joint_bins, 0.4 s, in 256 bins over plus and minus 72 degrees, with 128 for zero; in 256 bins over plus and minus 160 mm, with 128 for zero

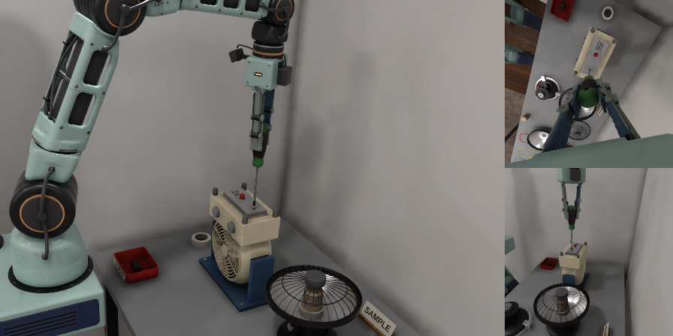R joints 16 15 28 86 -6 81 -117, 492 55 403, -1 1 -100, 77 63 0, 31. Torso joints 349. Base. Camera -111 -945 841, 47 79 -40, 87 -48 7

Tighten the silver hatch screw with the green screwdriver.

126 127 125 129 129 126 148 40 128 128 128 128
